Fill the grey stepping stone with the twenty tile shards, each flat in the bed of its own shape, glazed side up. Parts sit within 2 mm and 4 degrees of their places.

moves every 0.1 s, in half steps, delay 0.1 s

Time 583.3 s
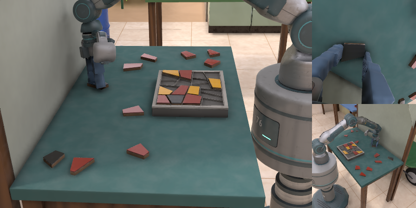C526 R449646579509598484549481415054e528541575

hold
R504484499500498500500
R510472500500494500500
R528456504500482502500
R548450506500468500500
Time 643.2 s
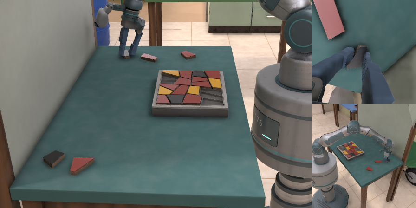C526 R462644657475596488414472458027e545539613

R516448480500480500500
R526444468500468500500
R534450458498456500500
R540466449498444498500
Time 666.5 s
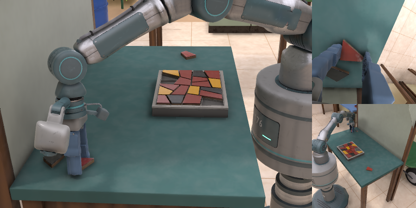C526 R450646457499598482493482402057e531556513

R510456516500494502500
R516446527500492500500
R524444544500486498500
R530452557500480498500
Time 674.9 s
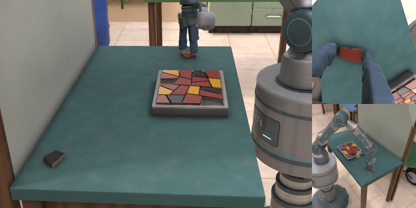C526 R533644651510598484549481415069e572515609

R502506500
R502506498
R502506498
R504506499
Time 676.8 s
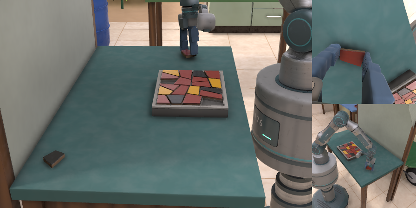C526 R533642649508598484546482413060e573513608

R501444436500534500500
R499450416500544500500
R498466394500556498500
R500480375498568500500
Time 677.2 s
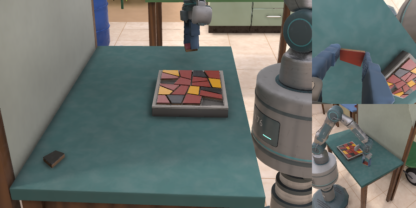C526 R533633629503599483511483402060e579504595

R499490361498576500500
R500494355498580500500
R499498353498582500500
R499498353498582502500
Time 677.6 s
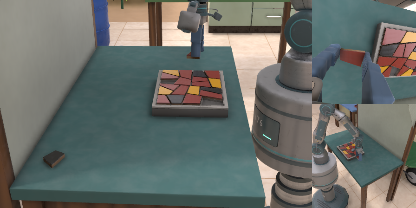C526 R532632603494599484462483409060e587497579

R499496353498580502500
R500496357498578502500
R499496371498572502500
R501498387498564502500
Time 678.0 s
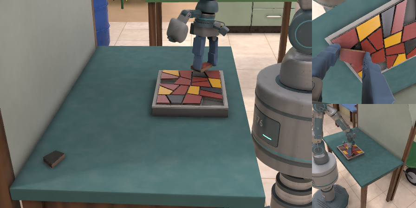C526 R532632574486599491419483443060e596493565

R500498396498558500500
R500498402498554500500
R500496406498552500500
R501496410498550502500
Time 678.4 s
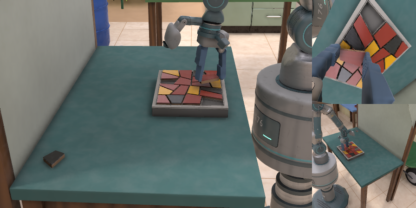C526 R532632554483598497404483480060e598492559

R499498410498548502500
R499504418498544500500
R500510434498536498500
R501514455498524500500
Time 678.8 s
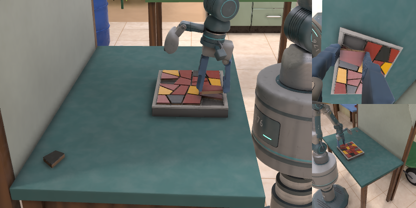C526 R532633538482598502402482511060e596493554

R501514475500514500500
R502510489
hold
R502498500498500500500
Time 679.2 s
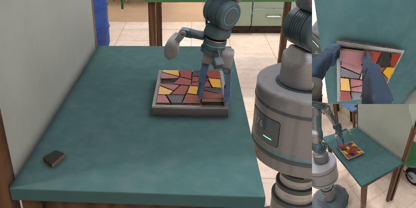C526 R531636534482598504403482517060e592494551

hold
hold
R500500502
R500504500
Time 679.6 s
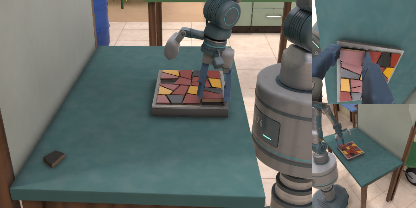C526 R531636534482598503403482517060e592494551

R500508500
R502510500
R502508502
R502506500
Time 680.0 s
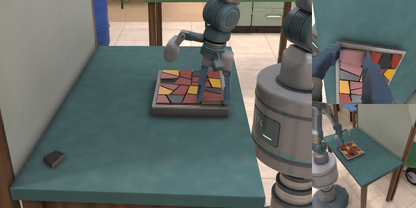C526 R531638534482598503403482517060e590494550

R502504500
R502502502
hold
hold
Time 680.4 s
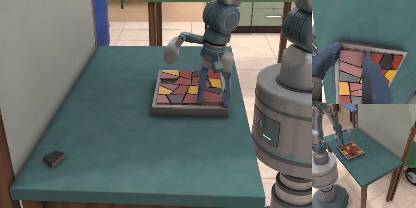C526 R531639534482598503403482517060e589495550

R502498500
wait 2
R500498500
hold
R498496502
R500496502
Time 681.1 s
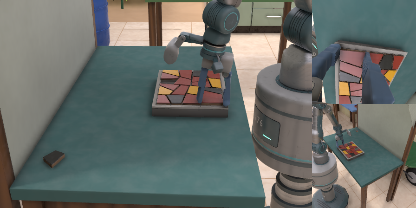C526 R531639534482598503403482517060e589495550

hold
hold
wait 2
R500500502
hold
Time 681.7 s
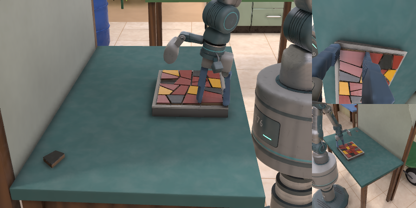C526 R531639534482598503403482517060e589495550

R500498502
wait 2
R500498502500498502510
R500498502500498502506
R502498502500500500500
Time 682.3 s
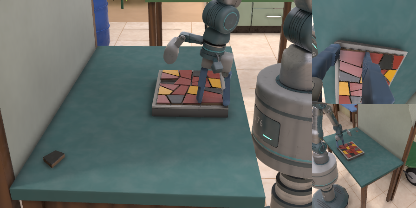C526 R531639534482598503403482516070e589495550

hold
hold
hold
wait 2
R502488500
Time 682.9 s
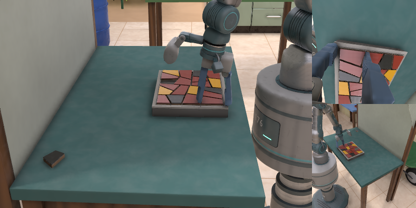C526 R531639534482598503403482517067e589495550

R502476500
R502464502
R500458502
R500462500
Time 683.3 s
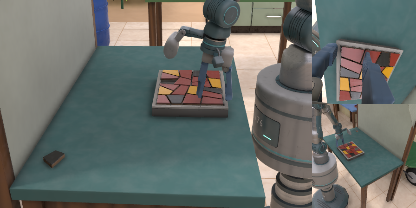C526 R531633535482598503403482517067e595493553

R502470500
R502482500
hold
hold
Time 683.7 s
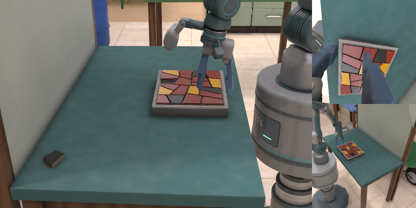C526 R531629534482598503403482517067e599492554

hold
B502504500
B508515500
B515529500
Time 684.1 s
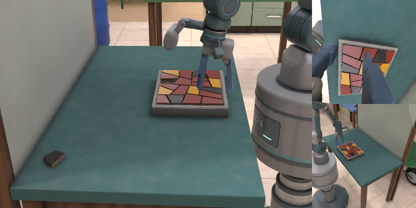C526 R531629533482598502403482517067e599492551

B520540500
B522544499
B521540499
B516530500
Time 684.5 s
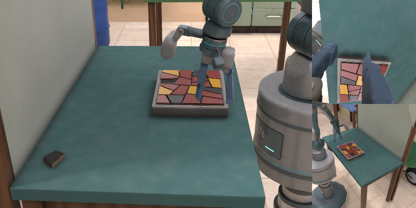C526 R528629513482598503403482517067e596492533

B508515500
hold
hold
hold
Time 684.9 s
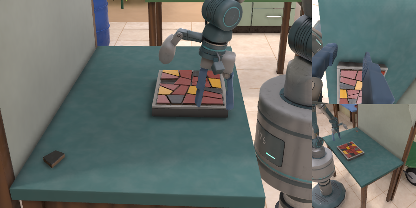C526 R528629510482598503403482517067e596492529

hold
hold
hold
R493498497500496500500
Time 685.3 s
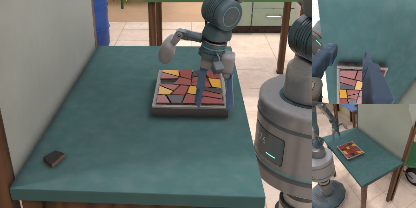C526 R528629509482598503403482517067e596492528

R482500494500490500488
R465500487500482498500
R447500483500474498500
R427502475499464496500
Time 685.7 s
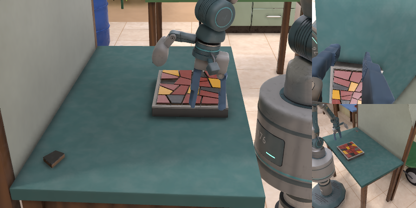C526 R521629507483599501402483505055e590494527

R409502468499454496500
R392502462499446496500
R381502458499440496500
R376504457502438498500
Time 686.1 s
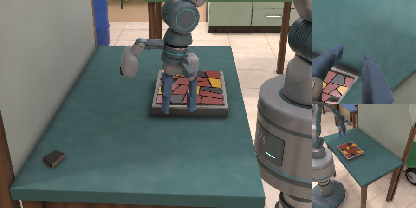C526 R499630499488599496406487468055e571500522

R376504457502438498500
R376504457502438500500
R374504457502436502500
R374504457503436505500
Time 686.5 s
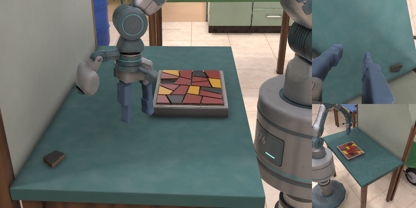C526 R473631490493600494430491430055e552512516

R374502457504438507500
R377504459506440509500
R383508461508442509500
R397520467508450510500
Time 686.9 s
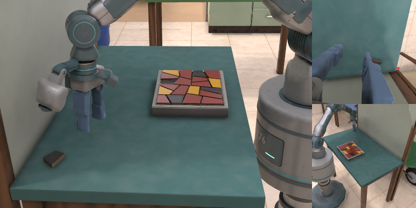C526 R447633481492600495467493406055e535530510

R414528471506458511500
R436534479504468509500
R456536485504478507500
R476530491503488505500
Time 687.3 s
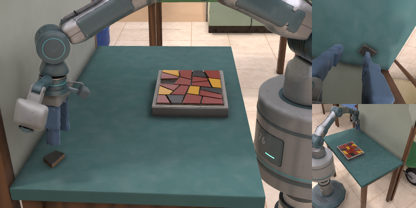C526 R432640477488599497491496400055e526545506

R489520494501494506500
R498508498
hold
hold
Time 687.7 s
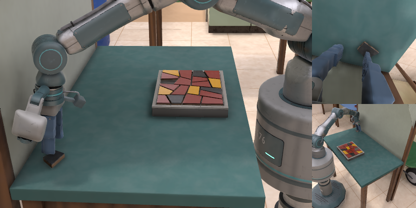C526 R430643476486599497494496400055e525547506

hold
R503498497
R505500493
R507504492
R505506497
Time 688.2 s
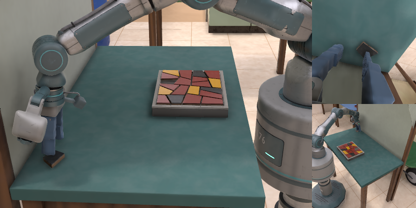C526 R431644474486599497494496400055e525547505

R502504500
R502504502
R502504502
R502504502
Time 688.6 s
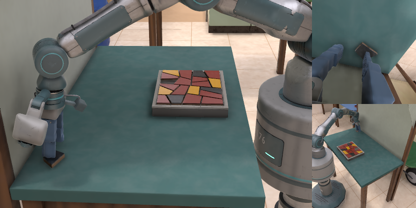C526 R431645474486599497494496400055e525548505

R502496500
hold
hold
R502498502
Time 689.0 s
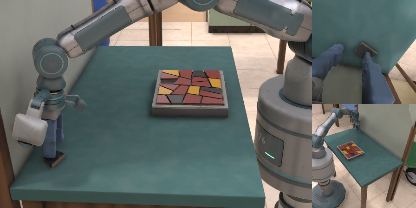C526 R431645474486599497494496400055e525548505

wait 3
R504500501
R510500500
R518498500
R528498498
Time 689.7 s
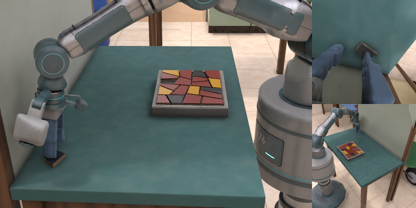C526 R432645474486599497494496400055e525546505

R538498498
R547498498
R553498497
R554498495
